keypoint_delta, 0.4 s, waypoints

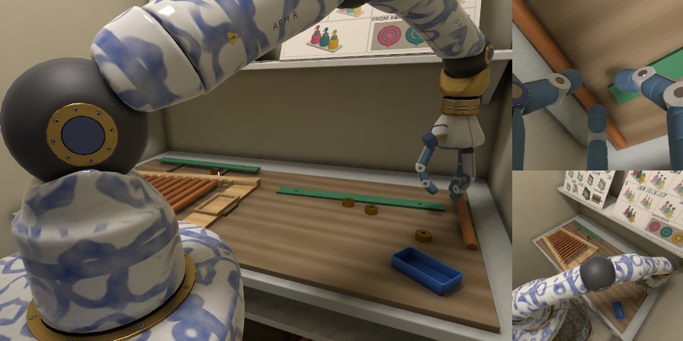R 364 268 610, 0 100 0, -8 0 100, 31, tips 0 -23 146, 21 12 146, -21 11 146. Base. Camera 1147, -2 32 95, 100 5 0

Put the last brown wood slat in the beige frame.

R498499499502501503502500503t500499500i500500500m500499501 B500471500
